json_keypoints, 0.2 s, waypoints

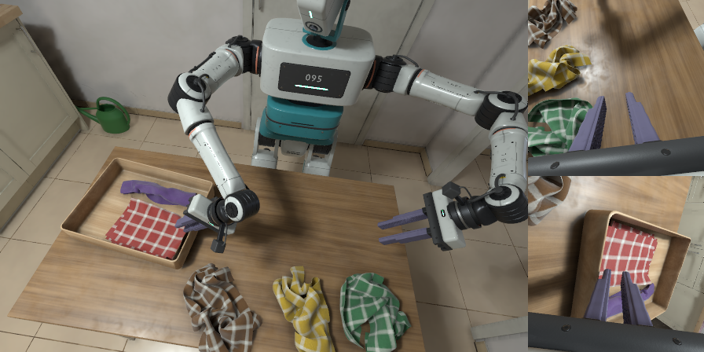R 560 -308 93, -6 -67 -74, -3 -74 67, 17. L 526 236 163, -3 -60 -80, -100 4 0, 33. Base. Camera 869 -77 800, -59 -3 -80, -14 99 6
{"right": {"points": [567.4, -227.4, 181.9, 560.2, -293.9, 80.5, 559.1, -321.4, 105.5]}, "left": {"points": [528.8, 307.7, 259.1, 499.2, 236.9, 163.1, 552.1, 234.8, 162.9]}, "base": [0.0, 0.0, 0.000]}

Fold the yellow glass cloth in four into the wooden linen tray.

{"right": {"points": [560.6, -216.4, 208.8, 555.5, -271.0, 100.1, 557.8, -304.0, 124.3]}, "left": {"points": [520.3, 309.4, 259.8, 487.9, 233.2, 169.0, 540.7, 229.7, 168.4]}}
